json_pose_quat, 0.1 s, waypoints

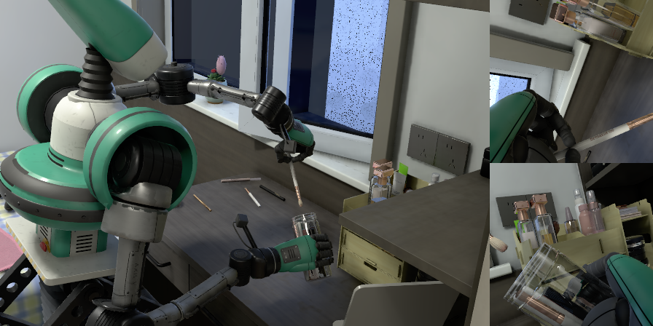R 501 -188 94, 86 32 -39, 49 -71 51, 28, tips 16 20 123, 21 68 124, 4 59 124, -12 64 121, -26 77 108. L 509 -64 264, 11 49 -86, -97 22 0, 0, tips 18 -36 106, 19 -54 108, 7 -44 66, -10 -42 59, -21 -41 54. Base. Camera -364 -1079 781, 55 75 -37, 82 -58 3
{"right": {"position": [0.501, -0.188, 0.094], "rotation": [0.063, 0.742, 0.377, 0.551], "gripper": 0.028, "thumb": [0.016, 0.020, 0.123], "index": [0.021, 0.068, 0.124], "middle": [0.004, 0.059, 0.124], "ring": [-0.012, 0.064, 0.121], "little": [-0.026, 0.077, 0.108]}, "left": {"position": [0.509, -0.064, 0.264], "rotation": [0.205, -0.602, 0.755, 0.161], "gripper": 0.000, "thumb": [0.018, -0.036, 0.106], "index": [0.019, -0.054, 0.108], "middle": [0.007, -0.044, 0.066], "ring": [-0.010, -0.042, 0.059], "little": [-0.021, -0.041, 0.054]}, "base": [0.000, 0.000, 0.000]}

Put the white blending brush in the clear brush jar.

{"right": {"rotation": [0.060, 0.742, 0.376, 0.551], "gripper": 0.013, "thumb": [0.016, 0.048, 0.117], "index": [0.021, 0.052, 0.120], "middle": [0.005, 0.048, 0.118], "ring": [-0.011, 0.059, 0.119], "little": [-0.026, 0.074, 0.108]}, "left": {"position": [0.508, -0.069, 0.268], "rotation": [0.214, -0.598, 0.755, 0.166], "thumb": [0.018, -0.039, 0.105], "index": [0.019, -0.051, 0.106], "middle": [0.007, -0.045, 0.065], "ring": [-0.010, -0.042, 0.060]}}
